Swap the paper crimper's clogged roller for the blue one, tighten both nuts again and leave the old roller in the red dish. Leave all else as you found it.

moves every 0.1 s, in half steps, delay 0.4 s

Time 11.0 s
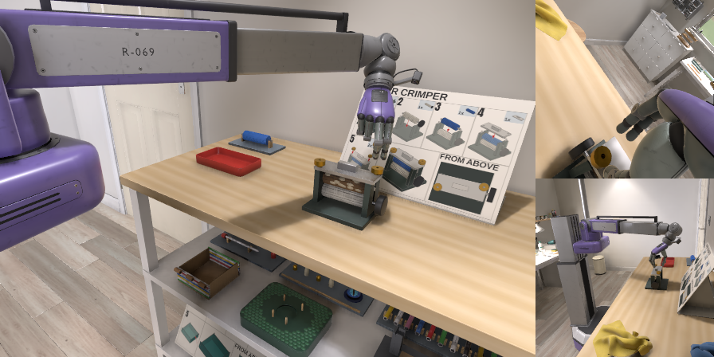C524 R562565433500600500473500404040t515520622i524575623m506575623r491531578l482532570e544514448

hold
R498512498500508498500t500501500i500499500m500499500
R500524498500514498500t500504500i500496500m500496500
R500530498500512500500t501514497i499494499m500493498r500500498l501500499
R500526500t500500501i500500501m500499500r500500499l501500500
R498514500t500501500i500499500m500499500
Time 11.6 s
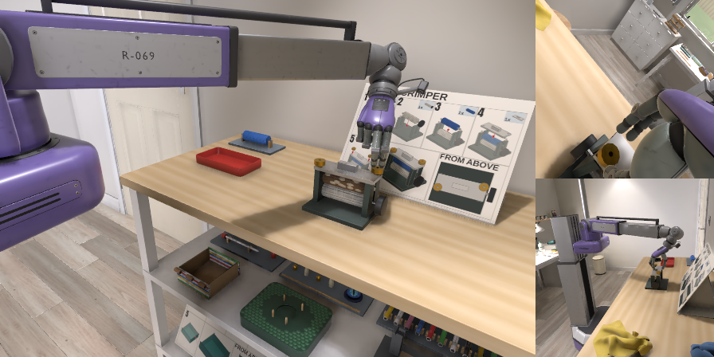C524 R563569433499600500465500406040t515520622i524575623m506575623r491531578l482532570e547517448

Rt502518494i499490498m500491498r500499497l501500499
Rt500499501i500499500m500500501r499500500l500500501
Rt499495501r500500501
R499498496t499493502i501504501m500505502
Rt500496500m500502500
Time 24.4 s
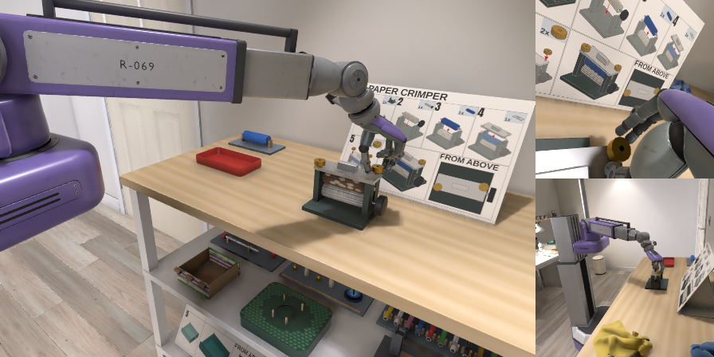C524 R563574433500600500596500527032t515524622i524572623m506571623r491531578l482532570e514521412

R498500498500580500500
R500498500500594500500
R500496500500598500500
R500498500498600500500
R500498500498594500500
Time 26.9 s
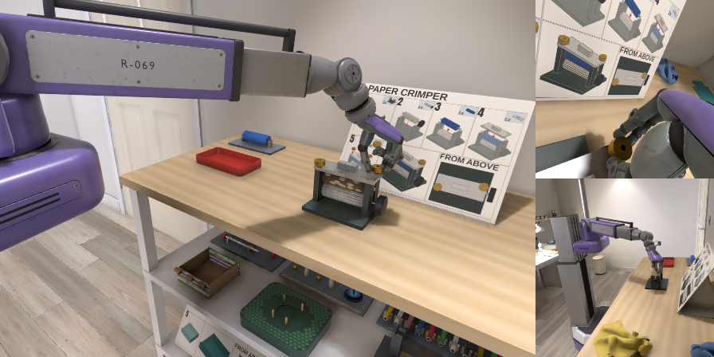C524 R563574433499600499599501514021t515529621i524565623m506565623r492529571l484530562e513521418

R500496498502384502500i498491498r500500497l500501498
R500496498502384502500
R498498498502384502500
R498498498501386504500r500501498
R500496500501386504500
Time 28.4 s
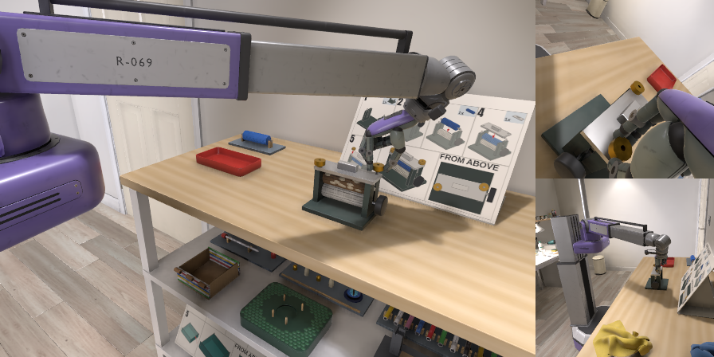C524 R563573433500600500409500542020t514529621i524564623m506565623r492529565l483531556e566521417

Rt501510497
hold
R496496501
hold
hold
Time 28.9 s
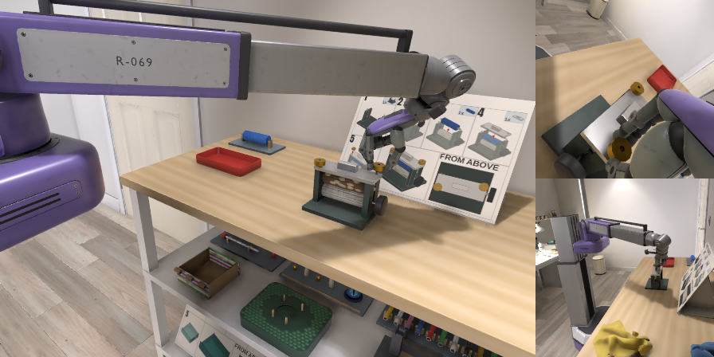C524 R563573433500600500409500541021t515528622i524563623m506564622r492529564l483531556e566521417

hold
R498476498500514500500
R501456496500532500500
R513458488500564500500
R529482476500592500500
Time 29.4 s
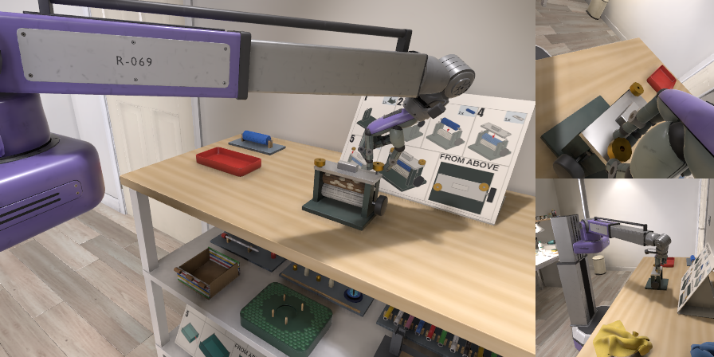C524 R562573433500600500409500541021t515528622i524563623m506564622r492529564l483531556e565521417

R549520459502606500500t502512496
R566550449502612498500t502514496i498493499
R573568444500612498500t503515495i498492498m500495499
R573570444500612498500
R571572444500612498500
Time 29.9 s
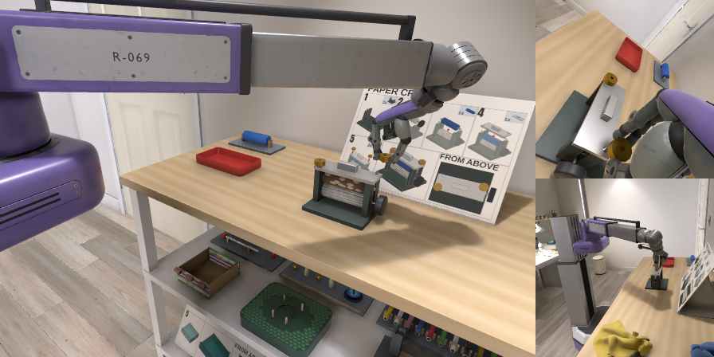C524 R566567430500600499439500579021t515528622i524563623m506564622r492529564l483531556e563515407

R569570444499612496500t502514496
R556574454499608496500
R540572466499602496500
R520560483499578496500
R505546495499550496500
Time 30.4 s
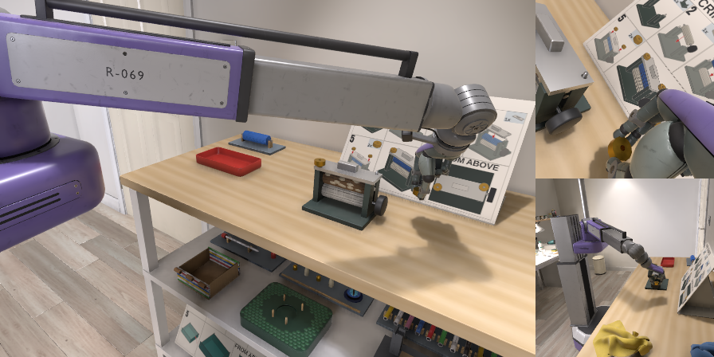C524 R584584417498600499529501596021t516529622i524564623m507565623r492529564l483531556e557528387

R498536500499524496500
R496530501
R498516498498502498500t501511496i499492498m500496498
Rt500509497i499493498m500497498
Rt500510497
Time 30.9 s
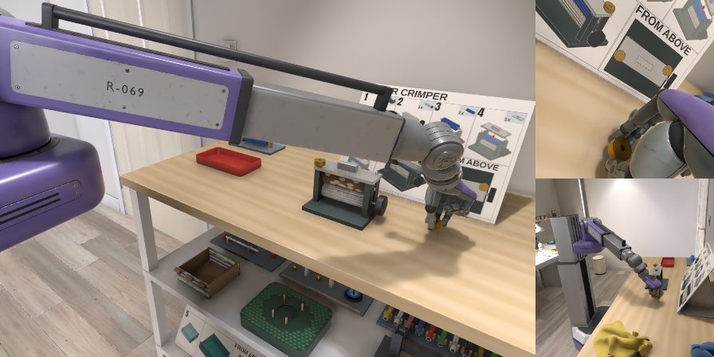C524 R592599412499600501582500558021t516529622i524564623m507565623r492529564l483531556e548542388

Rt501509497
hold
R500500500t501505499i499497500m500498500r500500499
R500500500500498500500t500500501i500500501m500500501r500500501
Rt500499500m500501500r499500500
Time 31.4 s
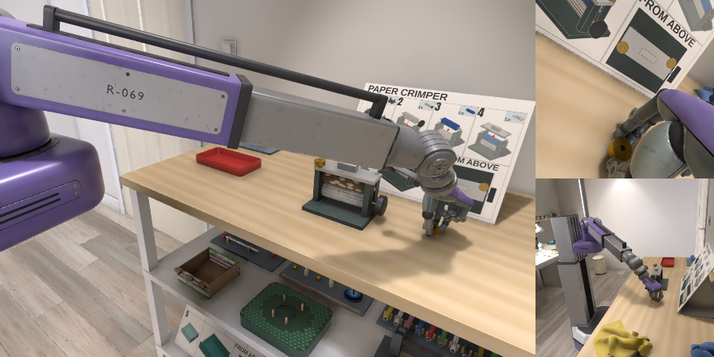C524 R591602411500600500583500556021t515529622i524564623m507565622r492529564l483531556e547545389

R498500500500500500500i500501500r500500499
R498486500500508500500t500499499m500501499r500500499
R496460499500520500500t500499500i500501500m500502500
R479438493500538500500t500495500i500505499m500505500r500500501
R447430481500558500500t500493500i500508499m500508500r499501505l500500502
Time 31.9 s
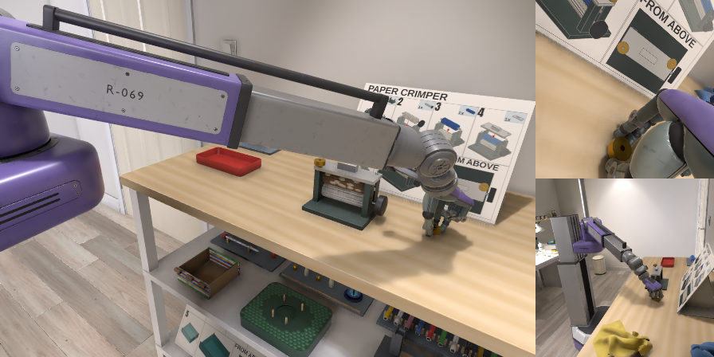C524 R592602411500600500582500557023t515527622i524565623m507566623r492528564l483531556e547545389

R418438473500568500500m500506500l499500507
R396448466500570498500i500504499l499500510
R388456467498570498500r500502508l500501509
R388458475498570500500m500501500l500501505
R396460490498568500500r500500504
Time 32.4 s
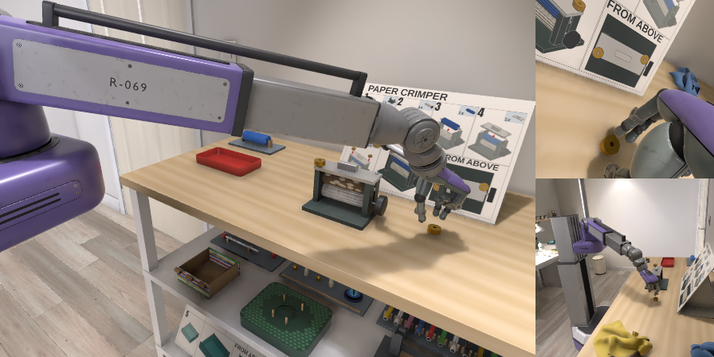C524 R585591409499600500596501529036t515522621i524572623m507573622r492529567l483531558e539537392

R404460503498568502500i500501500r500501503l500501502
R413460516498568502500l500501504
R421460529498568502500
R429460544498566502500
R435460559498568502500
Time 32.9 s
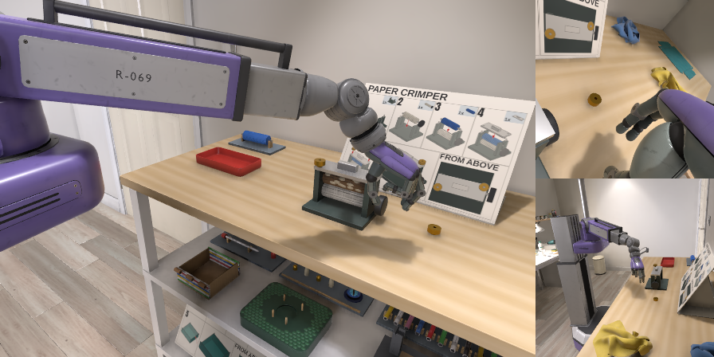C524 R559580404501600501596500471040t515520621i524574623m507575622r492531576l482532567e510527398

R443460572498568502500
R451460585498568502500
R459462600498566502500
R465460614500568502500
R471472613501570504500
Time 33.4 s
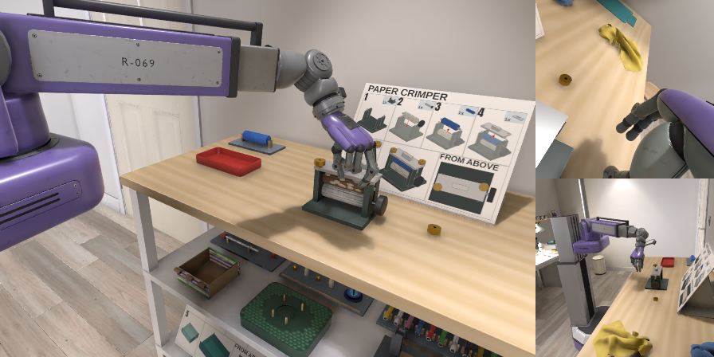C524 R541570413501600501564500423041t515520621i524575623m507575622r492532578l482533571e498519417

R477492600501574504500
R485518571501566504500
R493540535500548502500
R497540510500530502500
R498522500
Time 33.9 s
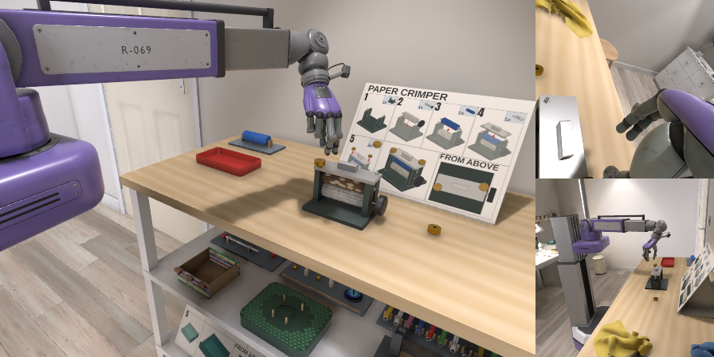C524 R532562438501600500511500401041t515520621i524575623m507575622r492532578l482533571e504511447

R498506500
R498500500502500502500
hold
R500498498
hold
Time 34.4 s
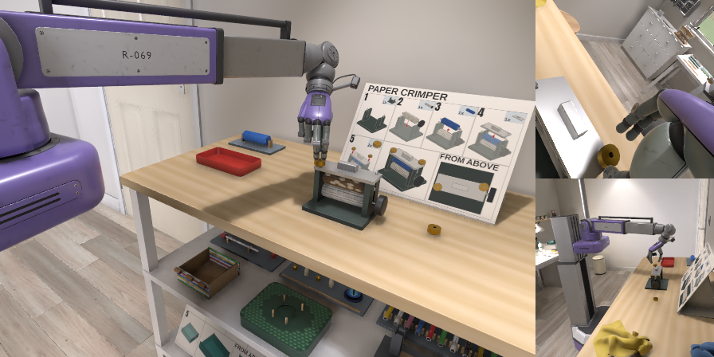C524 R531569445501600499480499402041t515520621i524575623m507575622r492532578l482533571e513517457

hold
hold
R502500498
hold
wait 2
R498510498500508500500t500501500m500499500
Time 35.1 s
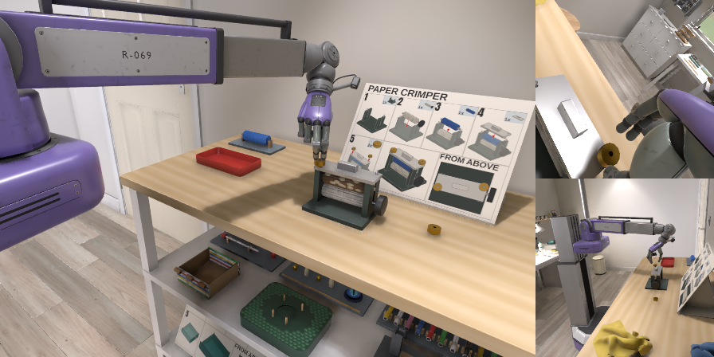C524 R531569445500600500480500402041t515520621i524575623m507575622r492532578l482533571e513517457

R498520500500516500500t500504500i500497500m500496500
R500528500500514500500
R500526500500508500500i500497500
R498516498t500503500i499500500r500499499l501500499
Rt500499500l501500500
Rt500499500
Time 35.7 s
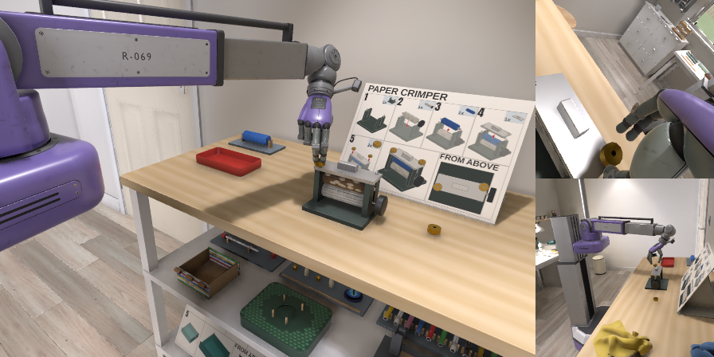C524 R531571445500600500475500403038t515521621i524574623m507574622r492532578l482533571e515519457

Rt500505499i500498500m500497499r500500498l500500499
Rt501512498i500495500m499494499r500499496l501499496
Rt500501501i500500501m500499501r499500500l500500501
R502500498t500496501i500498500m500498501
Ri500495500m500497501
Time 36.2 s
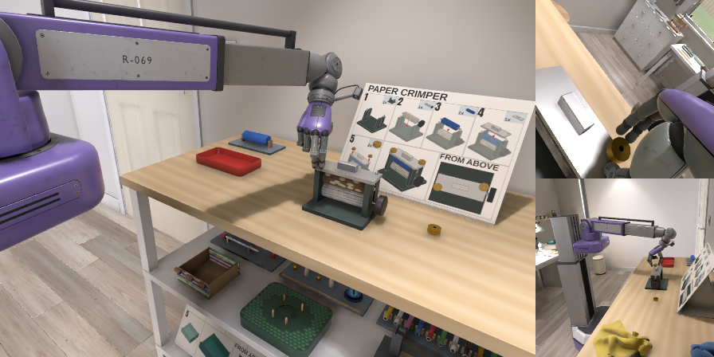C524 R531575445500600500472500404034t515523621i523573623m507571622r492531578l482532570e516522457

Ri500493500m500495500
R500498500500498500500i500495500m500496500
R500498500500496500500t500505499i500499499m500498499
R500498500502474500500t501513497i499496499m500495498r501499496l501500498
R500498500502436500500t502520494i499491498m499490496l502499496
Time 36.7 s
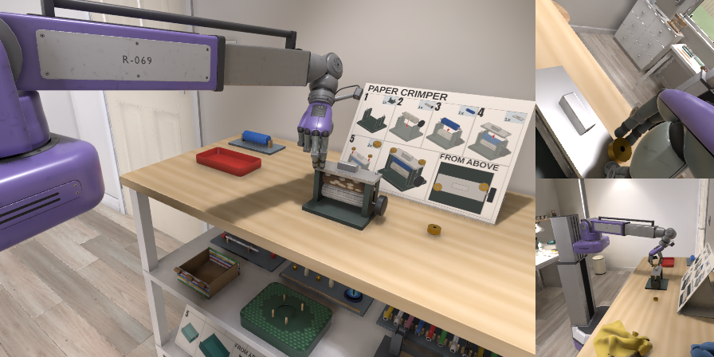C524 R531575445500600500472500404028t515524622i523567623m506566623r491531578l482532570e516522457

R500498500500406500500t501516495r500499496
R500498498500392498500t500512496i499492498m500491496r500499496l502499496
R498498498500390498500t500515495i499492498r500499496l501499496
R498498498500390498500t501517494i499491497m500490496r500499496l501499496
R500498498500390500500t501519493r500499496l501500496
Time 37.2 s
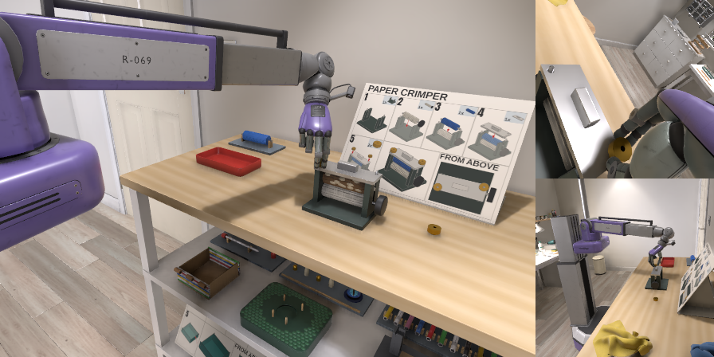C524 R531575446500600500499500400021t516529621i523565623m506565623r492530575l483531567e511522457

R500498498502390500500r500499496l501500497
R500498498502390498500r500499496l501500497
R498498498502392498500r500499496l500500498
R498498498502392498500
R500498498502390500500r500500497l500501499
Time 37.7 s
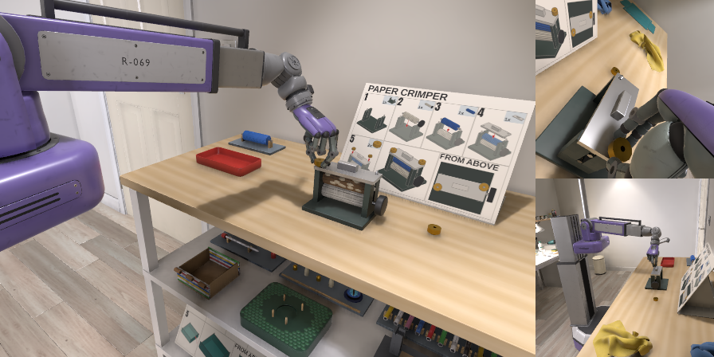C524 R531575446499600499580501440020t516529621i524564622m506564622r492529570l484530561e490522445

R502496498504414497500
R502496498504454497500
Rt500517494i498490498r500501497
hold
Rt500514495i498492498m500492496
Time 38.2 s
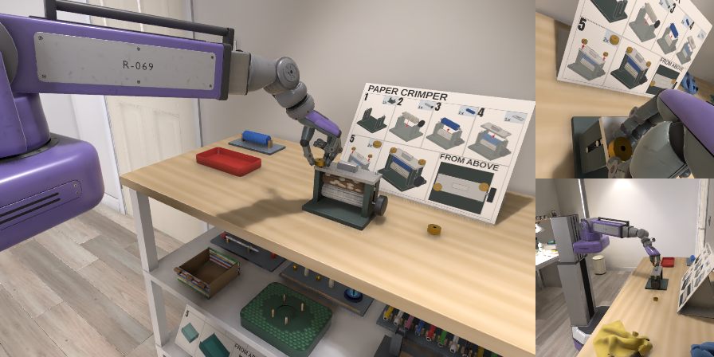C524 R531575446499600499596501528020t516530621i524564622m506564623r492528566l483531557e485521423

Rt499508498i499495499m500495498
R500498498500498500500t500503499i500498499m500498499r499500500
Rt500501500i501500500m500501500r500500501
R500498498500498500500t500500499i500501500
R500498498500492500500m500501500
R500498498500464502500t500499500i500501500m500501500r500500499
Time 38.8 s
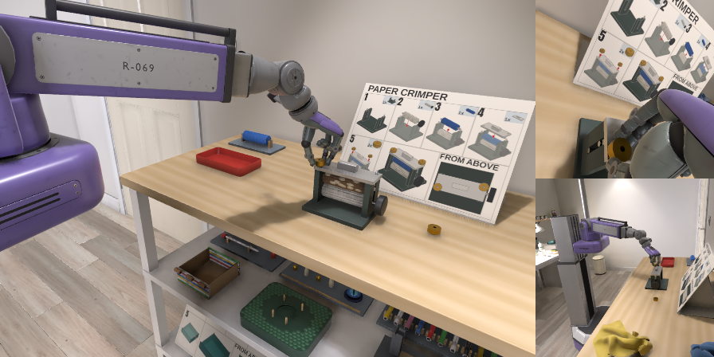C524 R531575446500600500592500539021t516528621i523564623m506564622r492529564l483531557e486521418

R500498498500440502500t500497500i500503500m500503500
R502496498502450500500i500503500m500503500
Rt500499500m500502500
R498498500t499500500m500502500r500500504l500499504
Rt499500501i500501500r499499506l500499506
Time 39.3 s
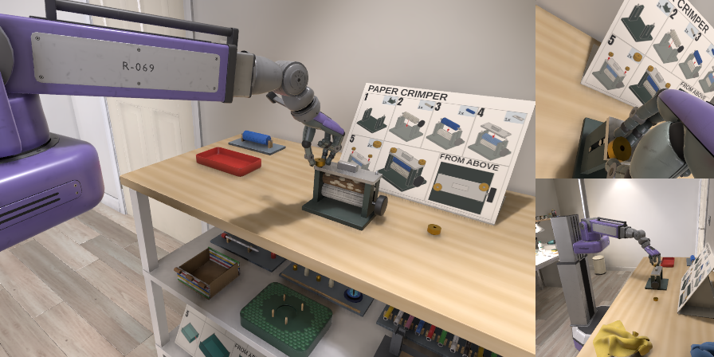C524 R531575445500600499585501553025t516527621i524567623m506567623r492529565l483531557e487521416

Rt499499501i500501500r499502508l499501507
Ri500501500m501501500r499502506l500501505
R500500500r500502505
R502500502r500501504l500501506
R509500505
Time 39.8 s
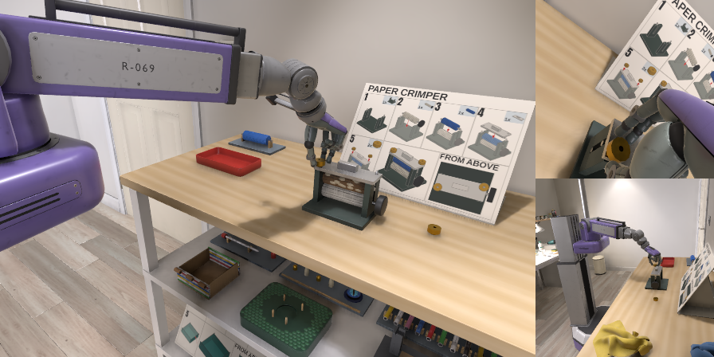C524 R531574445500600500575500566031t515525621i524570623m506570623r492528570l483530562e491521412

R522500501
R538500499l500501502
R544498508
R539498523t499507499
R523500535t501510499
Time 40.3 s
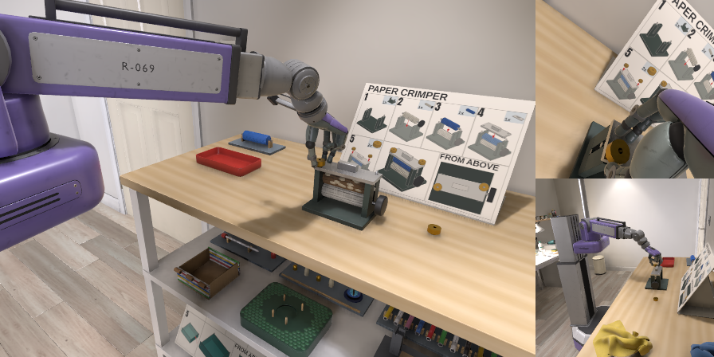C524 R532575446500600500575500566033t515523622i524571623m507571623r492531578l482532569e492521413

R501500540t504511499
R479498535t507509499
R463498521t508505499
R457500498t507499500
R463500477t504496501
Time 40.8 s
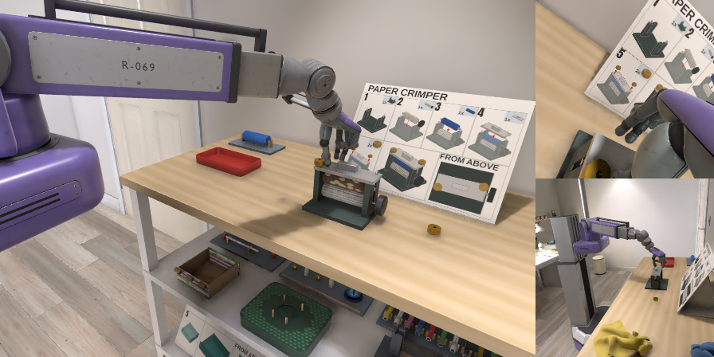C524 R540575450500600500575500566034t509522622i524571623m507571623r492531578l482532570e500521416

R479500463t501493502
R496500458t498490503
R519500463t495489503
R537500475t491490502
R544500498t489496500
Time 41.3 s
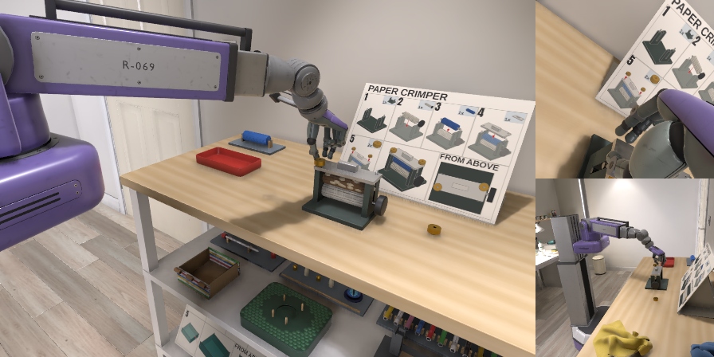C524 R532574452500600500575500566022t521534620i524571623m507571623r492531578l482532570e493521418

R541500519t489505499
R525500535t493510498
R506498542t498513498
R481498535t504512498
R465498523t509510499
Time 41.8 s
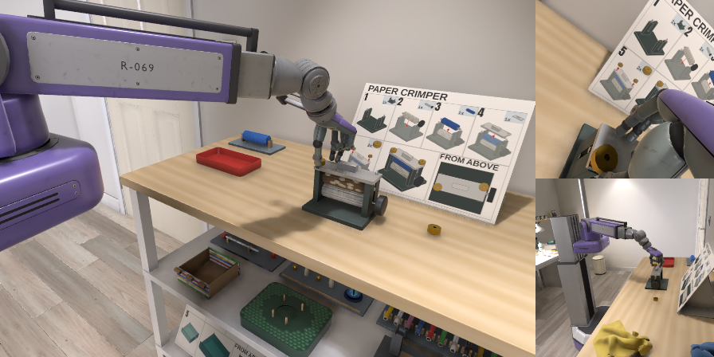C524 R538575447500600500575500566044t515512623i524571623m507571623r492531578l482532570e497521413

R458500500t511503501
R461500479t510496502
R475500463t507491503
R494502456t503486504
R519502461t497483505
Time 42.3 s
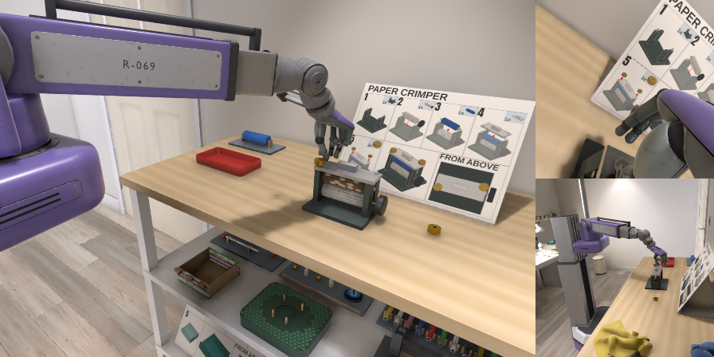C524 R536574454500600500575500566022t509534619i524571623m507571623r492531578l482532570e497521420

R537502473t492483504
R546500496t491490502
R543500518t489501500
R525500535t490508499
R504500544t494515498
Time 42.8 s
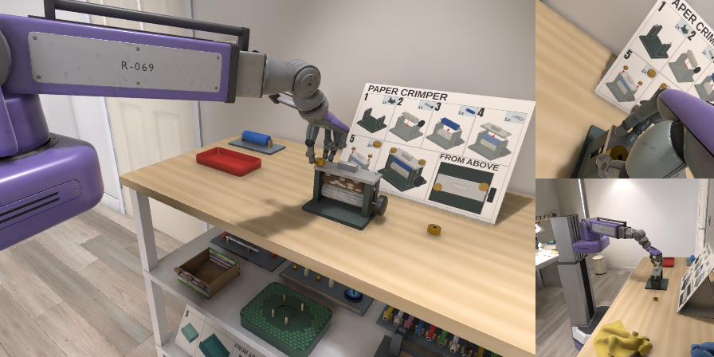C524 R533574447500600500575500566035t527521623i524571623m507571623r492531578l482532570e493521414

R481498539t502516498
R464498529t509515499
R451498511t514508500
R450500491t513499502
R470502460t508495502
